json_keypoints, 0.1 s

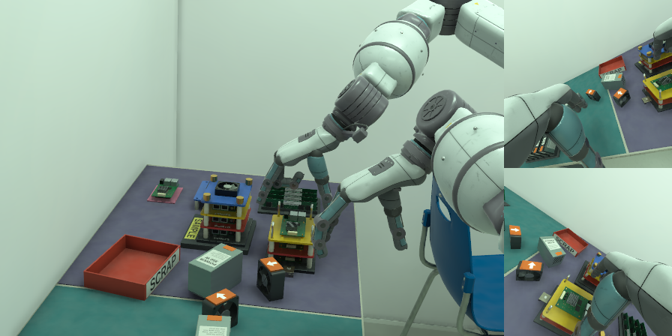R 694 -332 130, 1 0 -100, 96 -27 1, 86, tips 21 -14 152, 21 129 152, 9 54 93. L 640 -49 179, 0 0 -100, -100 0 0, 119, tips 22 14 152, 30 -130 154, 6 -130 154. Camera 1000 915 695, -15 -92 -36, -99 15 5
{"right": {"points": [693.5, -331.7, 250.4, 643.6, -318.1, 130.0, 745.3, -346.2, 130.9], "thumb": [21.1, -14.3, 151.6], "index": [21.2, 129.4, 152.5], "middle": [8.8, 53.9, 92.5]}, "left": {"points": [640.4, -49.4, 299.3, 570.9, -49.4, 179.3, 709.9, -49.3, 179.3], "thumb": [21.5, 13.6, 151.9], "index": [29.9, -129.7, 153.6], "middle": [5.8, -130.2, 154.5]}}

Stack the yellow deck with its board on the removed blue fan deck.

{"right": {"points": [692.4, -329.5, 216.4, 642.0, -315.3, 96.2, 743.8, -343.3, 96.6], "thumb": [21.2, -14.4, 151.9], "index": [21.3, 129.1, 153.1], "middle": [8.8, 54.0, 92.6]}, "left": {"points": [640.6, -49.7, 299.2, 571.1, -49.7, 179.2, 710.1, -49.5, 179.2]}}
